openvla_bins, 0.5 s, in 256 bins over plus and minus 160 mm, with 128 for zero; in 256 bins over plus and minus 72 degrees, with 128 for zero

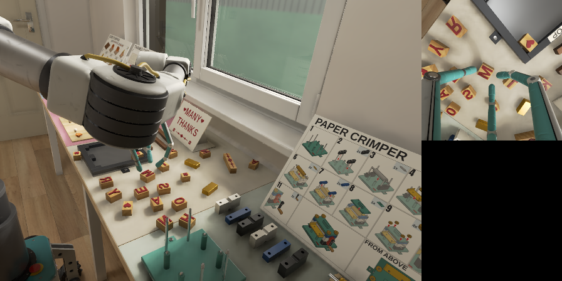R -182 69 830, -10 89 44, 60 -30 74, 41, tips 0 -45 199, 16 9 199, -15 9 200. Base. Camera 495, 9 -89 -44

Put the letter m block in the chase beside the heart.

128 133 131 128 129 129 59 128 128 128 128 128 128 128 128 128 128 128 128
